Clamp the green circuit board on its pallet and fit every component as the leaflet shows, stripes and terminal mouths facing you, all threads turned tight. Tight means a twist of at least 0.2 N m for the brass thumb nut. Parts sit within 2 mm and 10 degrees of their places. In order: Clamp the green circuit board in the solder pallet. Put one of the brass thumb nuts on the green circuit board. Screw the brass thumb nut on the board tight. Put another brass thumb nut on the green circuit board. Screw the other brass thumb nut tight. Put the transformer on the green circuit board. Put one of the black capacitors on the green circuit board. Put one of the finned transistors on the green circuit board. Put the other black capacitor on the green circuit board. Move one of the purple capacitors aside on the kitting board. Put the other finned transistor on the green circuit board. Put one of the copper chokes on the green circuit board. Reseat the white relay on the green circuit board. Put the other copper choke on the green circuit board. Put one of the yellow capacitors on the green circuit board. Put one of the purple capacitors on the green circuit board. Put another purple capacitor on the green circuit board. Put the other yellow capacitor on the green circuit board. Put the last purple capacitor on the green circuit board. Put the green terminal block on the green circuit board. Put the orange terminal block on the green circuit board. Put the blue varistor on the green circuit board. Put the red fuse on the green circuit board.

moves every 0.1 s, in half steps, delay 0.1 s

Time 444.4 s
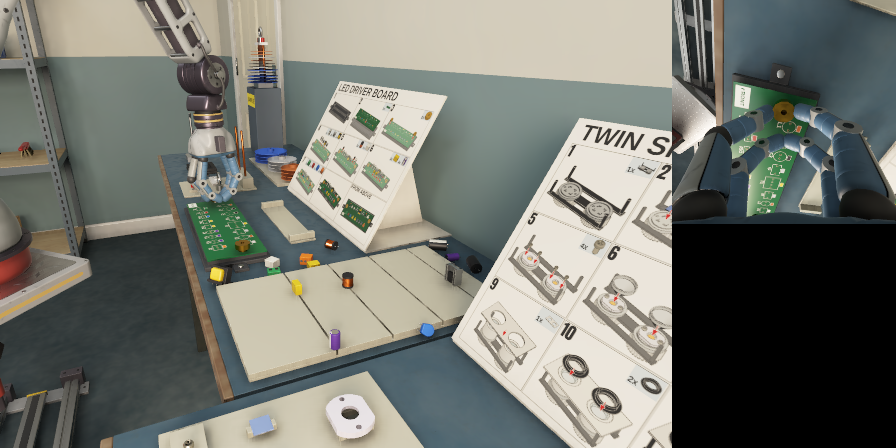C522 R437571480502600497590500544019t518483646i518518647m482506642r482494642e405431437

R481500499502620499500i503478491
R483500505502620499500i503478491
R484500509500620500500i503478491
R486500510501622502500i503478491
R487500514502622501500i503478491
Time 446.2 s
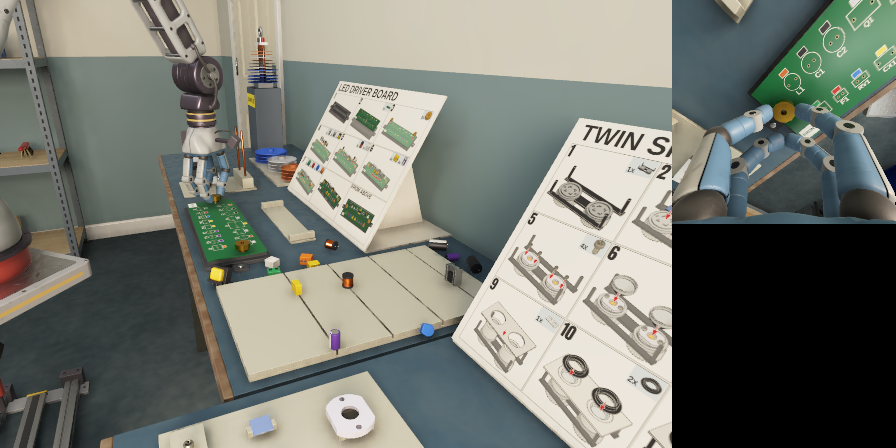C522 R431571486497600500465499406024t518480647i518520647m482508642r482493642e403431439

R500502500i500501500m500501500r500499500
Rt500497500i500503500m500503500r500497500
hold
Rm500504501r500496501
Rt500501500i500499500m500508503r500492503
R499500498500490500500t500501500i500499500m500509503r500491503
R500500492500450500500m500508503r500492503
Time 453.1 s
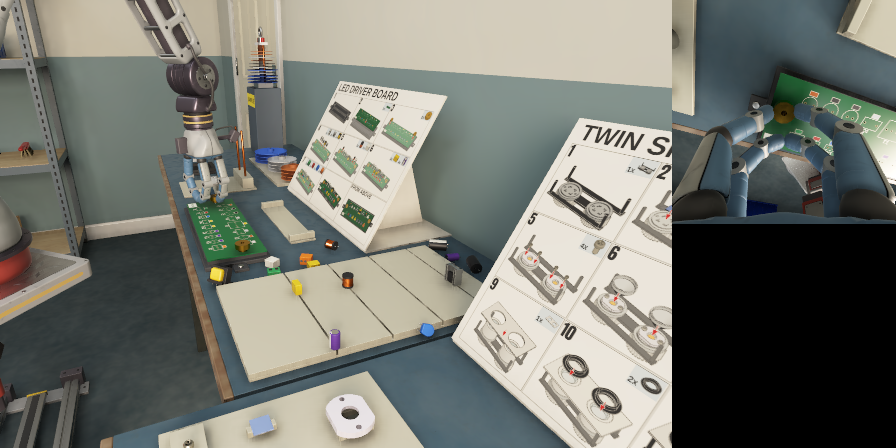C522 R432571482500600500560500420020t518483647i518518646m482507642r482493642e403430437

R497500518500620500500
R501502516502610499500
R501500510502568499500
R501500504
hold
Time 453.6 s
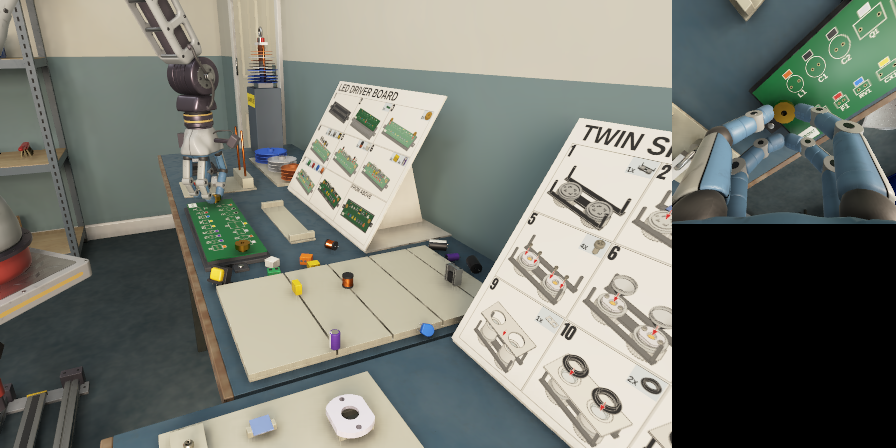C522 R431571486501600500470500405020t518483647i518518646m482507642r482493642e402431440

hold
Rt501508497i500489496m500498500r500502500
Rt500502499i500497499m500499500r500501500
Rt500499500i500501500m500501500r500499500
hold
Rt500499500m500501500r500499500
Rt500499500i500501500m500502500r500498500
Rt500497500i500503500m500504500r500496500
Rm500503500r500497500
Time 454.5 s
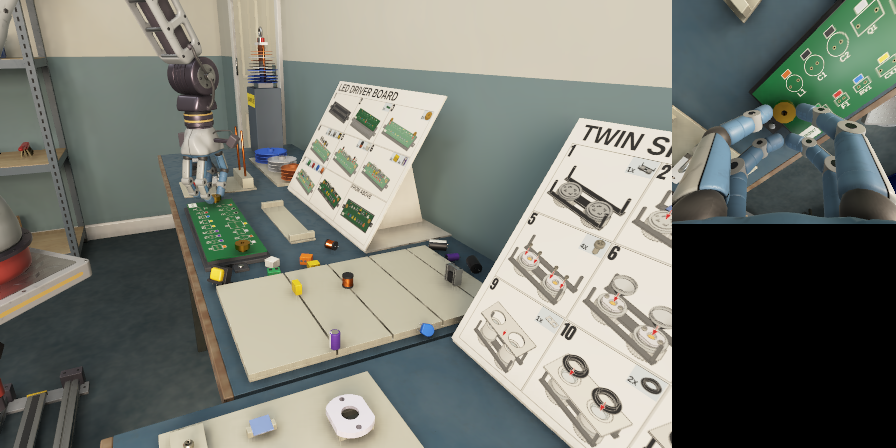C522 R431572486501600500470500405025t518480647i518521647m482509642r482491642e402431440

Ri500501500m500505501r500495501
Ri500499500m500507503r500493503
R499500498500490500500m500508504r500492504
R498500492500450500500m500507503r500493503
R498500486498412501500
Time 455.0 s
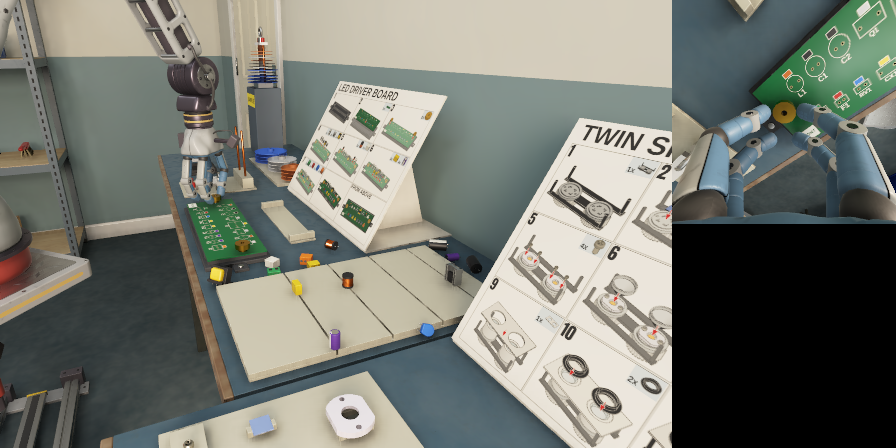C522 R431572485501600500485500401028t518478647i518522647m482519646r482481646e402431439

R501500483498392501500
R506500484500388500500m500502500r500498500
R508500485500388500500
R511500487500388500500
R513500488500386500500
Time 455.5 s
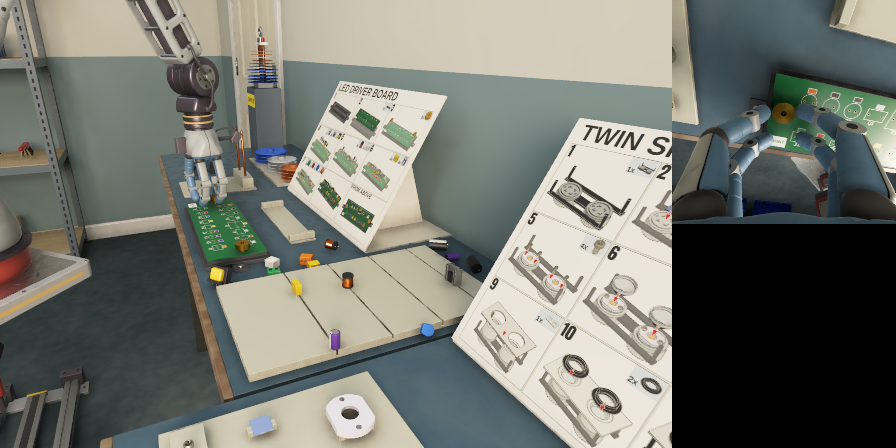C522 R432572481500600500568500427028t518478647i518522647m482521646r482479646e403430438

R516498491499386498500
R517500495499388498500
R516500499500388500500
R517500501498388501500
R516500506498388499500
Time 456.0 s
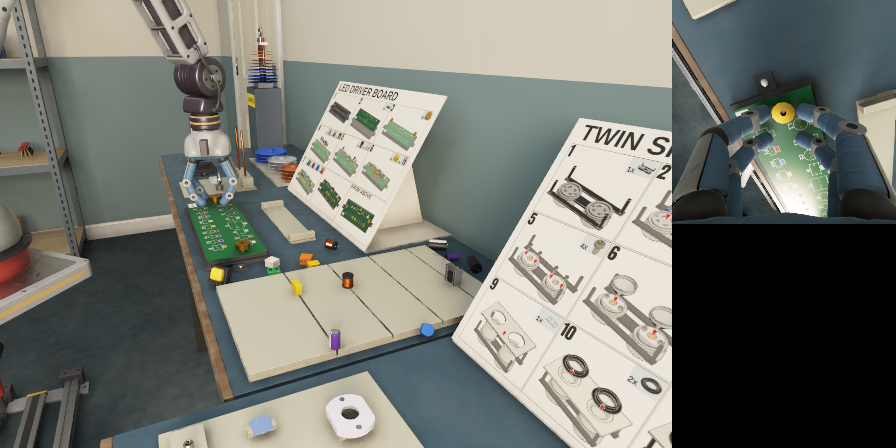C522 R437572480500600500595500530028t518478647i518522647m482522646r482478646e405431436

R515500508500388500500
R513500511500386500500
R510500514500386500500
R507500517499388498500
R503500518499388498500
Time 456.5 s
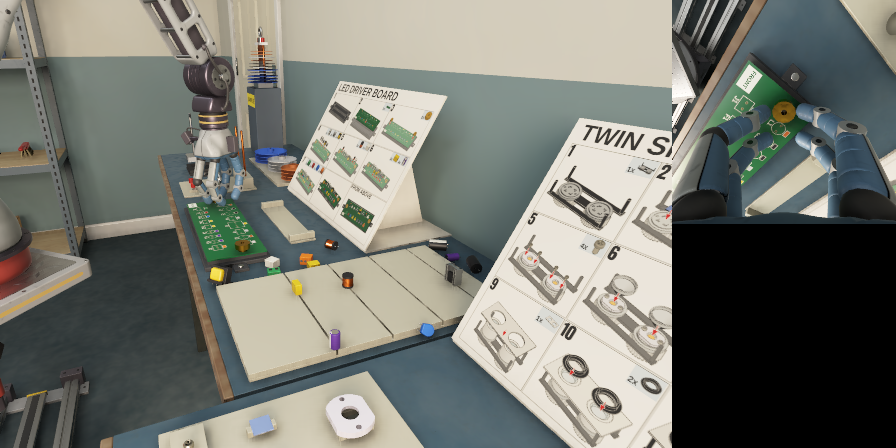C522 R440572483500600500523500597028t518478647i518522647m482522646r482478646e407432438

R499500517498388501500
R497500518498388501500
R494500516500388500500
R489500513500388500500
R487500512500388500500
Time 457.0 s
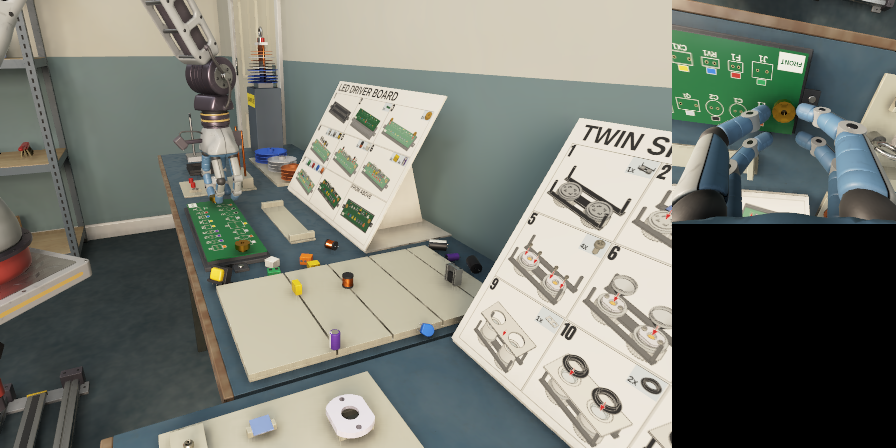C522 R439572487500600500429500570028t518478647i518522647m482522646r482478646e406433440

R486500510499386498500
R483500507499386498500
R482500503500388500500
R483500499500388500500
R484500494500388500500
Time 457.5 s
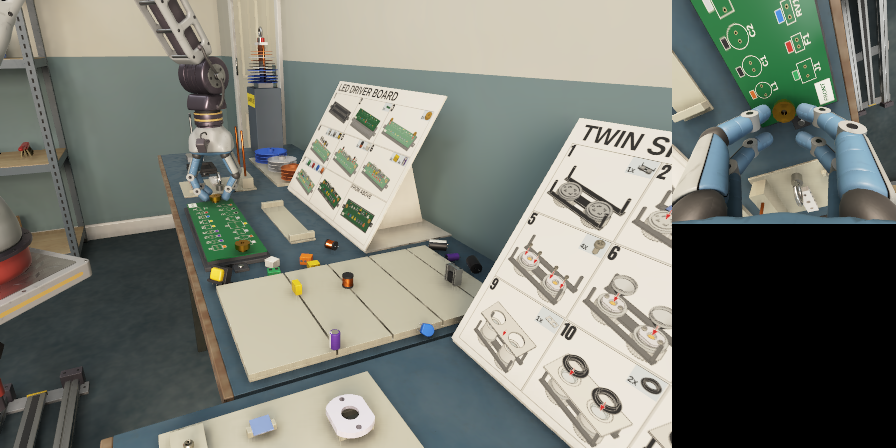C522 R435572489500600500403500475028t518478647i518522647m482522646r482478646e404433441

R486500494498398501500
R493500496500438500500
R497500497500478500500
R499500498
hold
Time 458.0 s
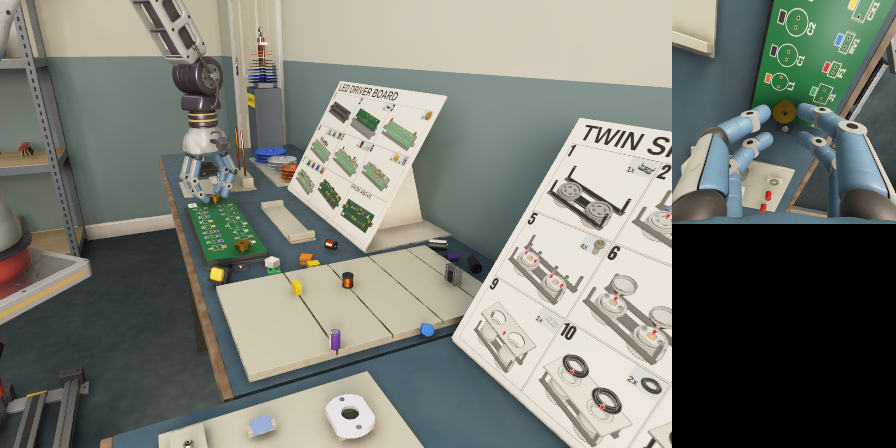C522 R433572488500600500426500433028t518478647i518522647m482522646r482478646e403432441

Rt500503500i500497500m500499501r500501501
Rt500506500i500495500m500496501r500504501
Ri500495500m500495500r500505500
Rt501501499i500498499m500498499r500502499
Rt501504498i500492497m500494498r500506498
Rt500509497i500487495m500490496r500510496
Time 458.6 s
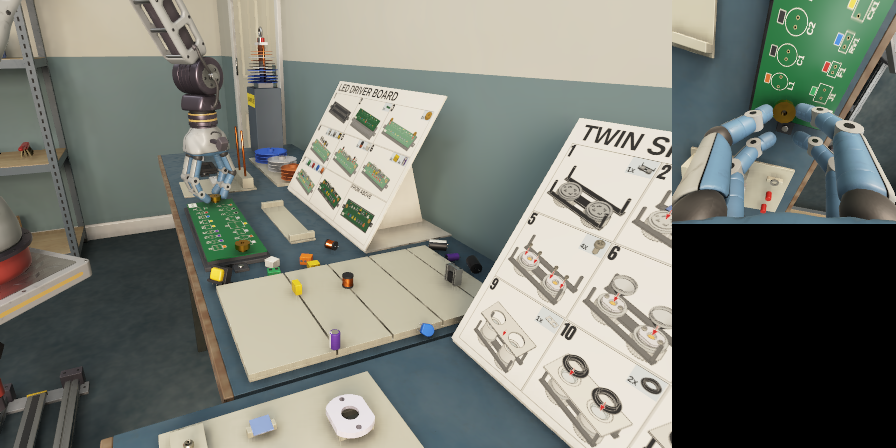C522 R432572488500600500426500433022t519481647i518519647m482517646r482483646e403432441

R502500501500510500500t500511496i500484494m500487495r500513495
R507500504500550500500
R512500505500590500500t500511496i500483494m500494498r500506498
R516500504500608500500
R517500501500612500500
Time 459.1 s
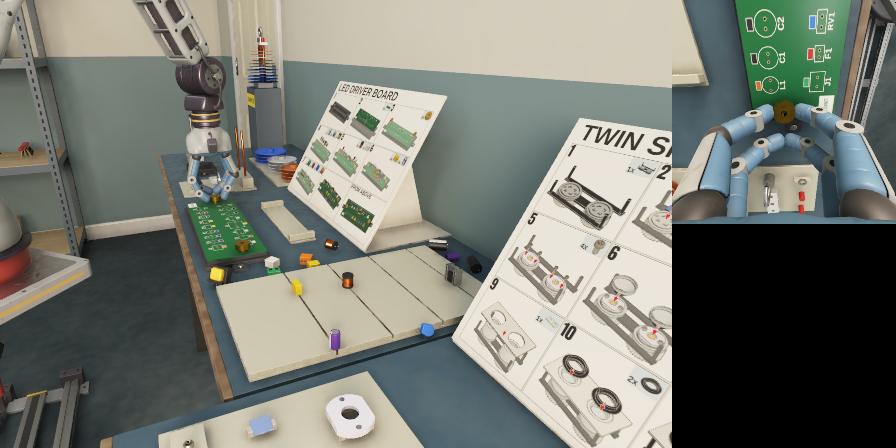C522 R435572489500600500402500481020t518483646i518518646m482507642r482493642e404433441

R518500497500612500500
R517500495502612499500
R516500491502612499500
R513500488500612500500
R511500487501612502500
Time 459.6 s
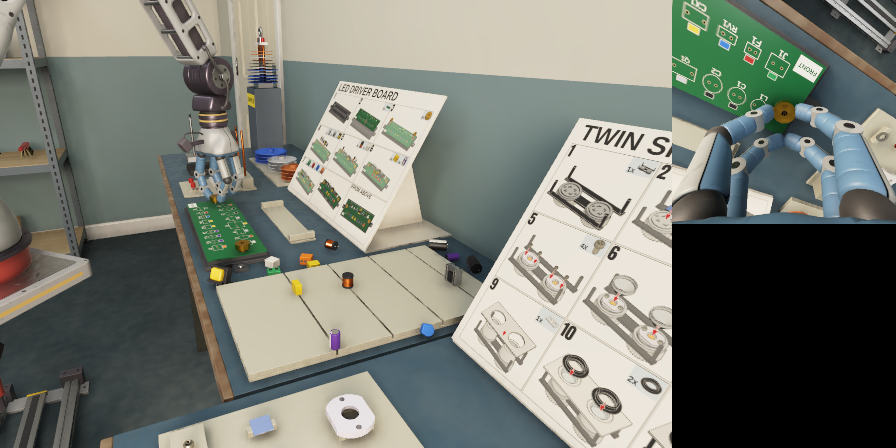C522 R439572487500600500433500574020t518483646i518519647m482507642r482493642e406433440

R508500483500614500500
R505500482500614500500
R501500483500612500500
R497500482502612499500
R493500483502612499500
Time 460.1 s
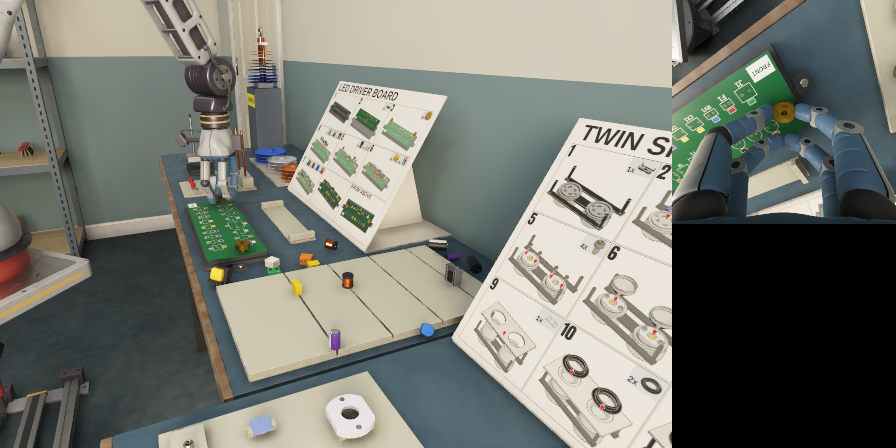C522 R440572483500600500529500596020t518483646i518519647m482507642r482493642e407432438

R492500486501612502500
R488500489501612502500
R485500492500612500500
R484500494500614500500
R482500497500614500500
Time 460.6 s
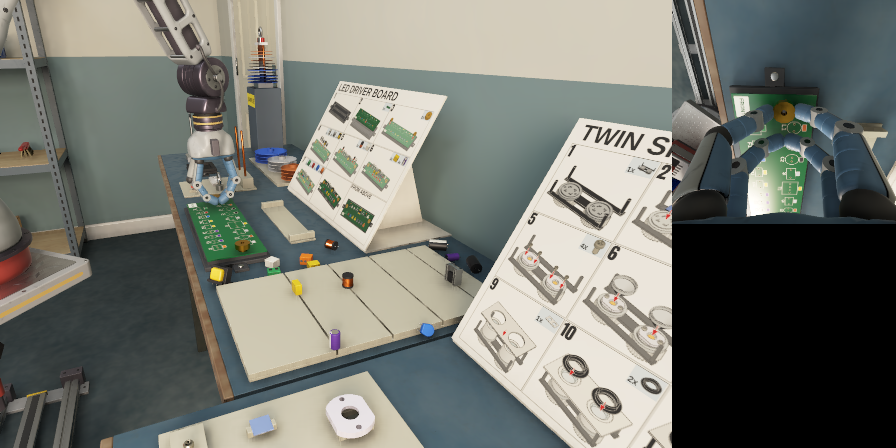C522 R437572480500600500594500535020t518483647i518518647m482507642r482493642e406431437

R484500501502612499500
R485500504502612499500
R485500506500614500500
R486500510501614502500
R489500513501612502500
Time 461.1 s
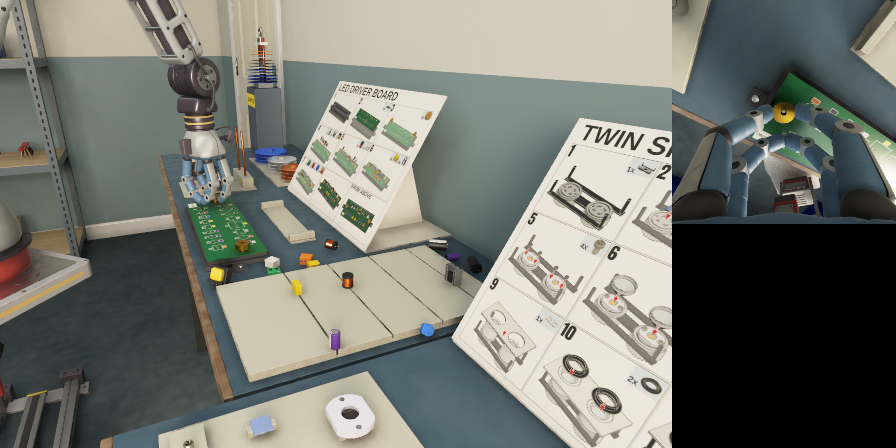C522 R432572481500600500571500430020t518482647i518518647m482507642r482493642e403430437

R492500515500612500500
R494500516500612500500
R499500517502614499500
R502500516500604500500
R503500510500562500500
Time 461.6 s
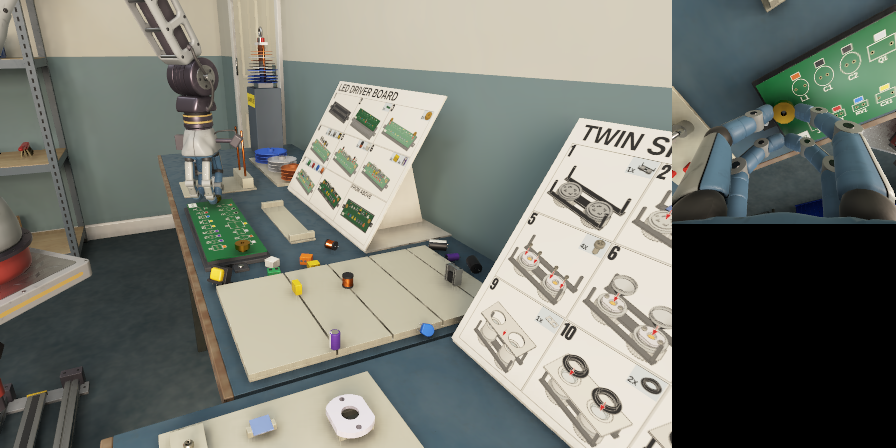C522 R431572485500600500479500402020t518482647i518518647m482507642r482493642e403431440

R501500504500522500500
R500500500
hold
Rt500508497i501488496m500498499r500502499
Rt500502499i500497499m500499500r500501500
Rt500499500i500501500m500501500r500499500
hold
Rt500499500i500501500m500501500r500499500
Rm500501500r500499500
Rt500497500i500503500m500504500r500496500
hold
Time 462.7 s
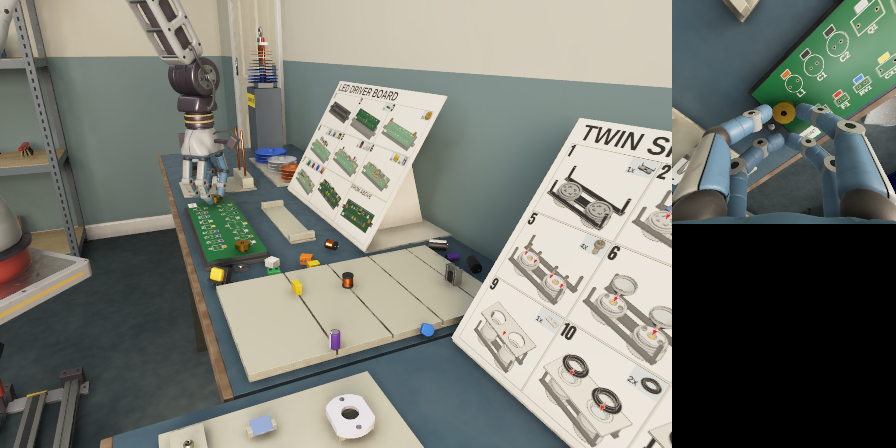C522 R431572486500600500470500405025t518480647i518521647m482508643r482492643e403431440

Ri500502500m500506501r500494501
Rt500500499i500499500m500508503r500492503
R499500498500490500500t500501500i500499500m500508503r500492503
R498500492500450500500m500506502r500494502
R498500486500410500500m500504501r500496501
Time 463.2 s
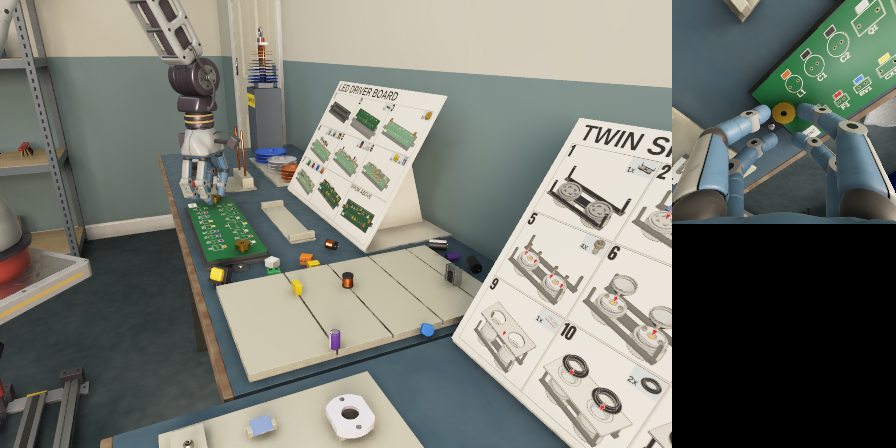C522 R431572485500600500476500403028t518478647i518522647m482518645r482482645e403431439

R501500483500392500500
R506500484500388500500m500502501r500498501
R508500485499388498500
R511500487499388498500
R513500488500388500500
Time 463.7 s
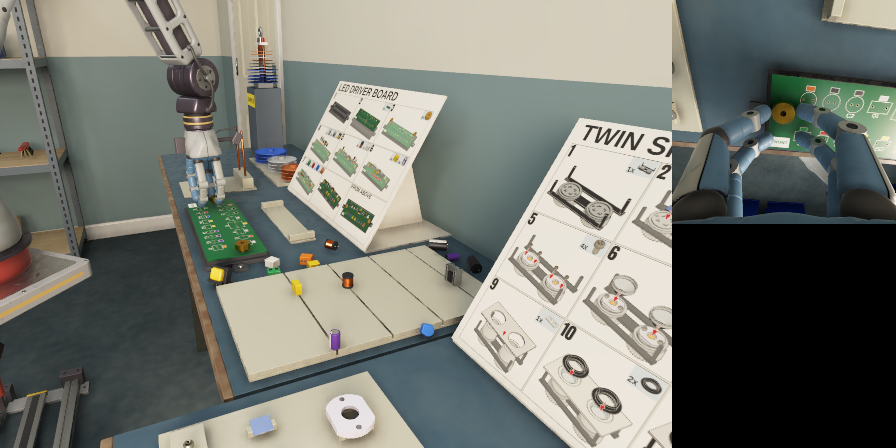C522 R432572481500600500568500427027t518479647i518522647m482522647r482479647e403430437

R516500491498388501500
R517500495498386499500
R516500499499386498500
R517500501500388500500
R516500506498388501500
